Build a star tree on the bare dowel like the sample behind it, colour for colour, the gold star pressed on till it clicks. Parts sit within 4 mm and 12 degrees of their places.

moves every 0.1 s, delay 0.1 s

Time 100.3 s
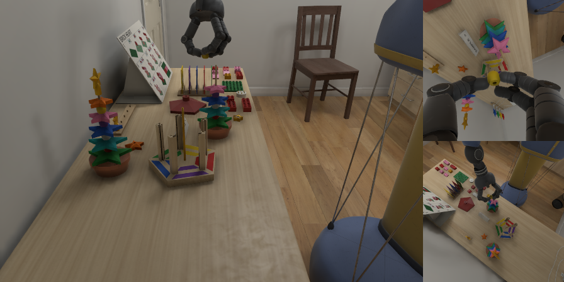C529 R500561487494589455586481452012t500481658i515519660m485512658e549457622

R511503495
R505506498
R502504499
hold
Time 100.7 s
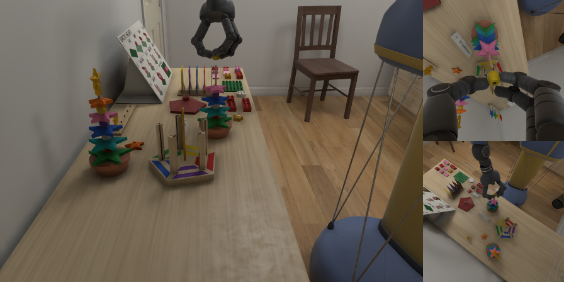C529 R504563485495589455586481452012t500481658i515519660m485512658e549458621

hold
R502502499499500501500
R502506499
R502508499499500501500
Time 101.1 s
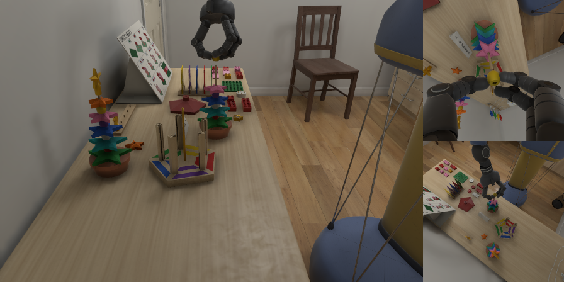C529 R504564485495589454586481452012t500481658i515519660m485512658e549459622

R501508499
R501511499
R501515499
R501520499
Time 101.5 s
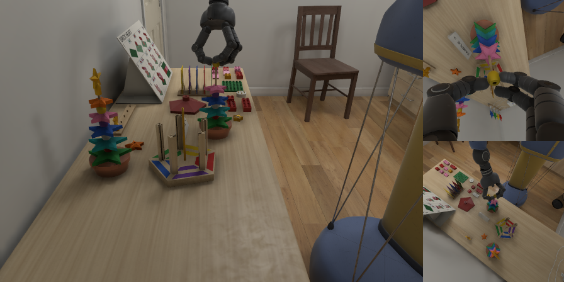C529 R504569485494589454586481453012t500481658i515519660m485512658e548462622

R501523499e496509497
R501522500
R501517500
R501512499
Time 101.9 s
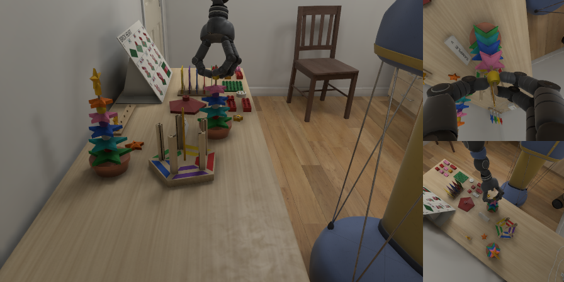C529 R504580485494589454586481453012t500481658i515519660m485512658e546466621

R502508499
hold
R501499499
hold
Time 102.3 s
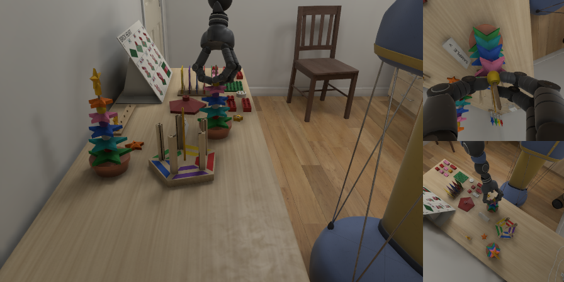C529 R504583485494588454586481453012t500481658i515519660m485512658e546467620

hold
Rt500502499i500496498
Rt500501500i500499499
Rt500499500i500501500m500501500
Rt500498500i500502500m500502500
Rt500496500i500503500m500504500
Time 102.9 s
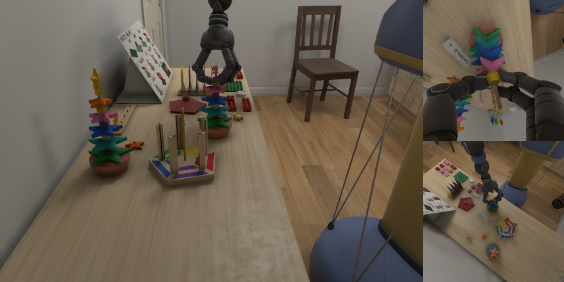C529 R504583485494588454586481453014t500480659i515520660m485513658e546467620

Rt500495500i500504500m500505500
Rm500508501
Rt500498500i500501500
Rm500505501
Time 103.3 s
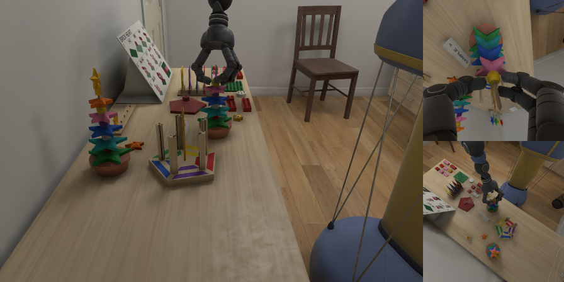C529 R504583485494588454586481453024t500475659i515523660m485520659e546467620

hold
hold
hold
R501494499t500495500i500506500m500507501
R500490497
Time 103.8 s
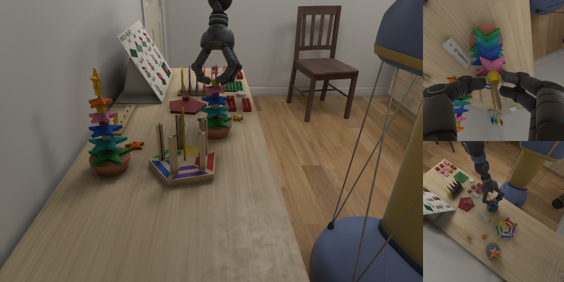C529 R504582485494588454586481453027t500474659i515524660m485523660e546467620

R495491490501500500500t500495500
R487496482502500500500m500502500
R475501476505501500500e473491464
R465505476507501499500e469489456
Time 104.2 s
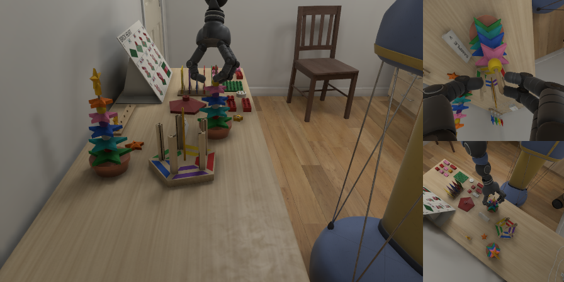C529 R498581478494590457586482451037t500470658i515529660m485529660e538464611

R458509481509501499500e469491452
R454513489510502499500e471495450
R453515495511502500500e474497451
R454517499511502500500e476501451
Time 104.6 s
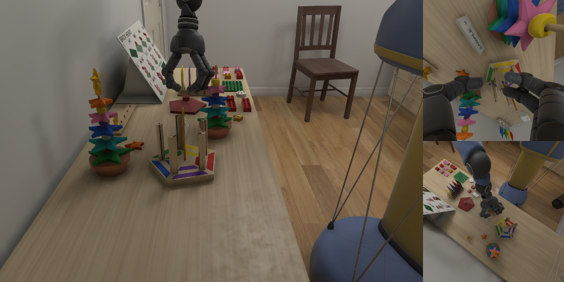C529 R477587473496595470584487448037t500469659i515529660m485529660e526461589

R454519500511502499500e477503449
R455523499511502499500e478506446
R456525496511502499500e479510441
R459527493511502500500e480516436
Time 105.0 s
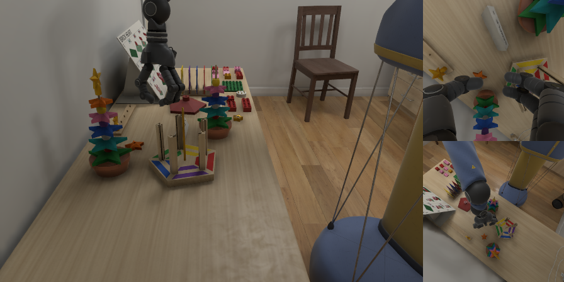C529 R457597473499599486583493444037t500469659i515529660m485529660e516462565

R463530486511502500500e482521430
R469530480509502500500e485528430
R479528481507501500500e490536448
R489524485e495535467
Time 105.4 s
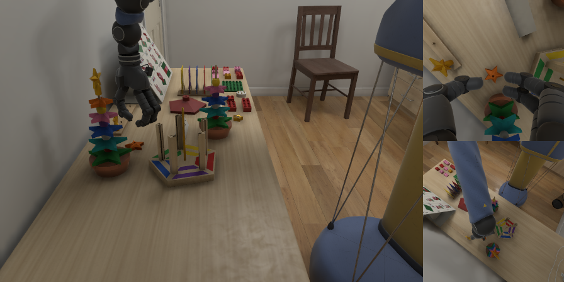C529 R444609466501600498581498442037t500469659i515529660m485529660e511469543

R497519493
R501513498
R501505499
hold
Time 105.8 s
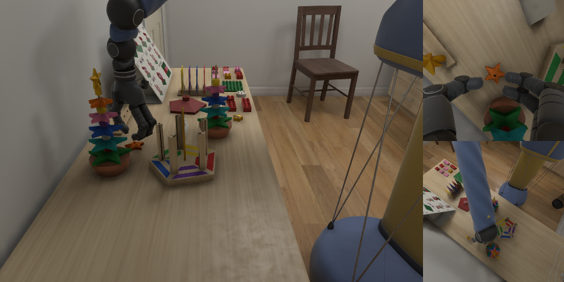C529 R442617464500600499581499442037t500469659i515529660m485529660e510479535

hold
R501498500501500500500
hold
hold
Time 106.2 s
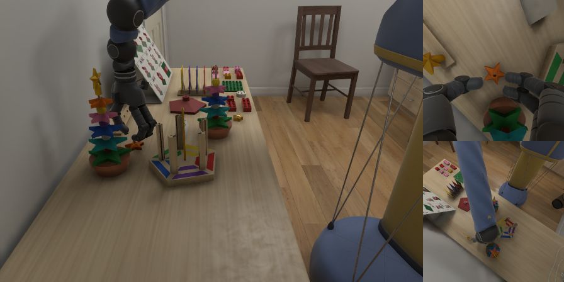C529 R442617463500600500581500442037t500469659i515529660m485529660e510479535

hold
hold
R502507500
R502515500
R502518500
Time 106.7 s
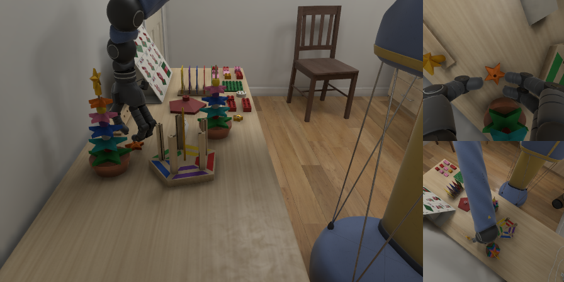C529 R442620464500600500581500442037t500469659i515529660m485529660e510482534

R501516499500499501500t500506500i500495500m500496500
R501511499t500514500i500488500m500488500
R501506500i500488500m500488500
R501503500t500502500i500497500m500497500
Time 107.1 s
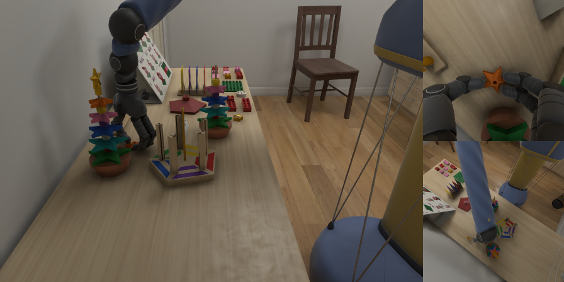C529 R442626464500600500582500443023t500477659i515523661m485523661e510485533

Rt500498498i500500499m500500499
Rt500500497i500499498m500499498
Rm500500498
R502499500t500504498i500497499m500497499
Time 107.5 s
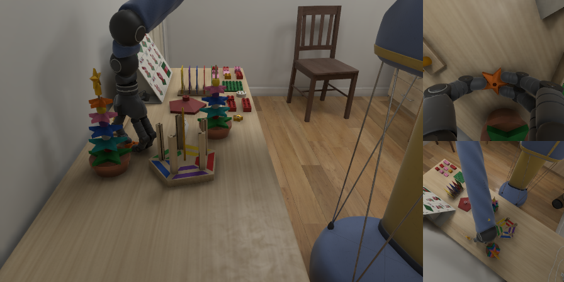C529 R442627464500600500582500443024t500476658i515522660m485522660e510486533

Rt500504499
Rt500503499m500498500
hold
R501497500
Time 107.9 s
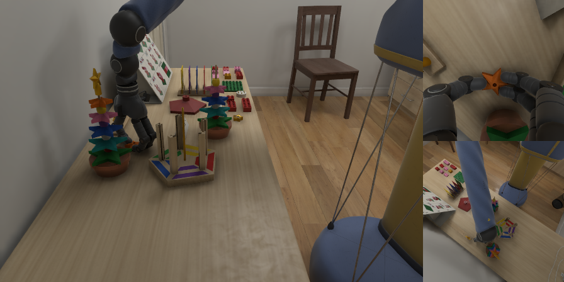C529 R442627464499600500582500443023t500476658i515522660m485522660e510486533

R501489500
R503479502
R509469508500501500500
R515462515e503474526
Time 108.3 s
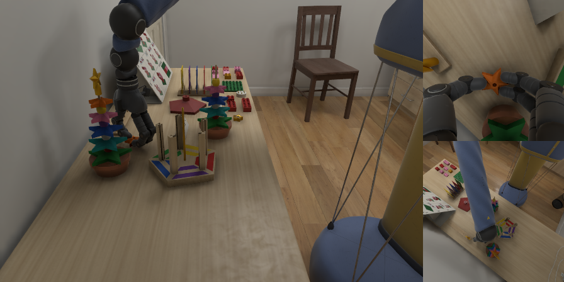C529 R443622465499600500582501442023t500476658i515522660m485522660e510483535

R522459521500503499500e505472533
R528459523500504499500t500504498e507474537
R531459520500503499500
R534461518500503499500
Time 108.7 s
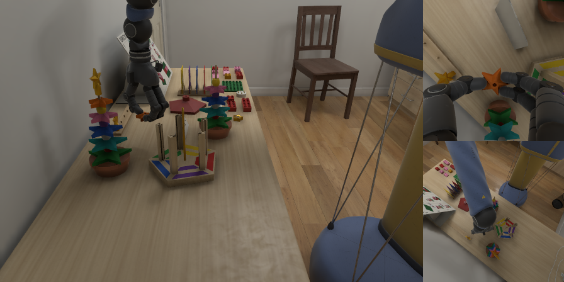C529 R453604474499600500579501439023t500476658i515522660m485522660e512470551

R536461514500504499500
R537460510500504499500
R538460507501504499500e511478522
R540461506501504498500e511477519
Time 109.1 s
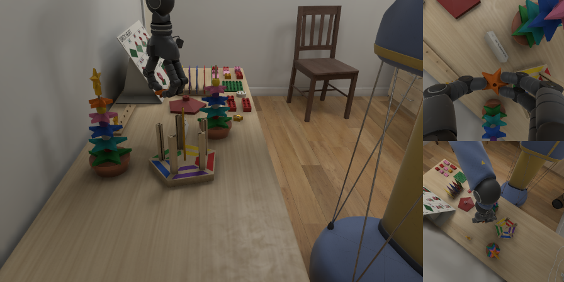C529 R470585481498600500575501434023t500476658i515522660m485522660e519456570

R541462505500503498500e512480521
R540462504500503499500e512482520
R541462505501504499500e512483518
R541463506501504498500e513482518
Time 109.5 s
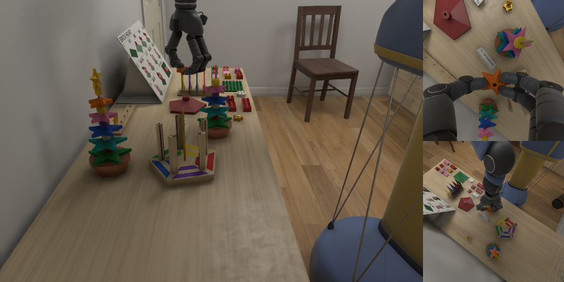C529 R485570483498600500572501431023t500476658i515522660m485522660e524449578

R540466507500503498500
R537469507500502499500
R529477507e512481511
R521486505e511477504
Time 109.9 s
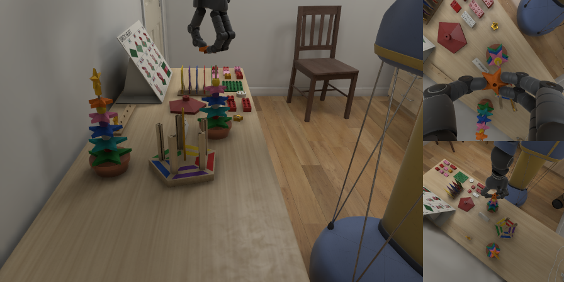C529 R502556488498600500569501428023t500476658i515522660m485522660e532439588

R512496502e505488500
R505504500e500501500
hold
R501500499500501499500
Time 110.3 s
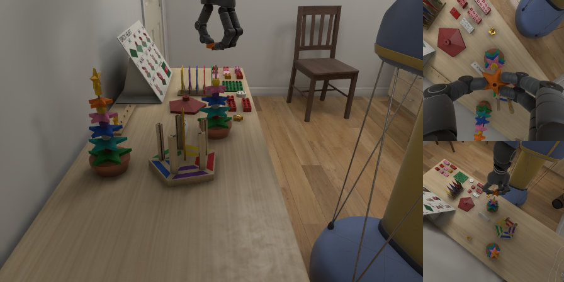C529 R505556488499600500569501428023t500476658i515522660m485522660e533436588

hold
hold
R501502500501499501500
R501506500
